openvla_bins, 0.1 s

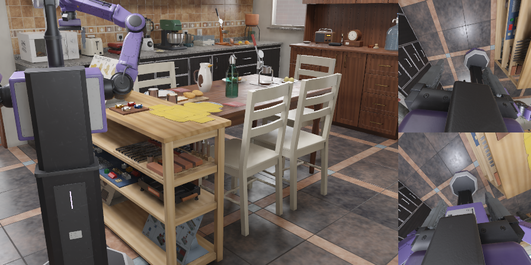R -589 -402 1780, 1 95 32, 95 -11 30, 94. L -1016 -444 1783, 1 95 32, 95 -11 30, 94. Base. Camera 571, -1 -95 -32

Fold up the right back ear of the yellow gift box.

128 128 128 128 128 128 255 128 128 128 128 128 128 255 131 128 117
